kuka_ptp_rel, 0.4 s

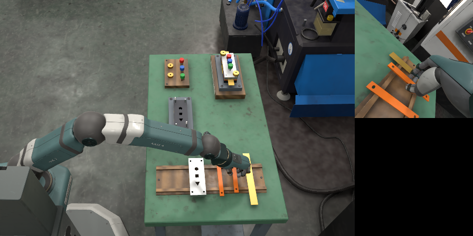R joints 87 43 71 28 0, 111 -711 49, 0 0 -100, 4 -100 0, 12, tips 15 32 124, 23 59 125, 7 59 125. Torso joints 483. Base. Camera -491 -503 1171, 60 0 -80, 1 -100 1

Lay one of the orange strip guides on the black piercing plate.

PTP_REL {A1 0.05, A2 -15.16, A3 22.15, A4 -6.97, A5 -0.04}
GRIP(0.0)
